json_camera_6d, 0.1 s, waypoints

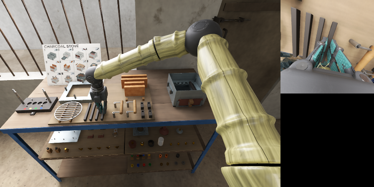R -220 90 800, 0 77 64, 100 -4 4, 12. Base. Head -9 39. Camera 618, 0 -77 -64
{"arm": {"position": [-0.220, 0.090, 0.800], "rotation": [-0.055, -0.636, 0.770, 0.998, -0.036, 0.042], "gripper": 0.012}, "base": [0.000, 0.000, 0.000], "head": [-0.151, 0.689]}

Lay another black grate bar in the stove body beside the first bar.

{"arm": {"position": [-0.220, 0.087, 0.797], "rotation": [-0.062, -0.634, 0.771, 0.998, -0.042, 0.046], "gripper": 0.000}, "base": [0.000, 0.000, 0.000], "head": [-0.148, 0.689]}
